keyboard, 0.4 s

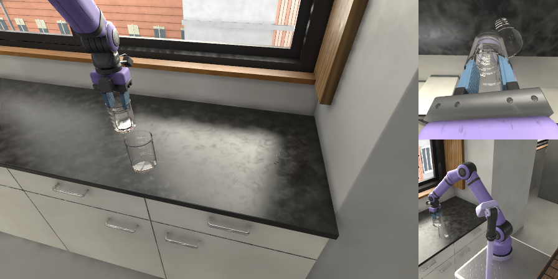R -280 339 630, 0 100 0, 100 0 -5, 36. Camera 578, 0 61 79, 100 0 0

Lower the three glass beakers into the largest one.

> d40 f10 s23 z8
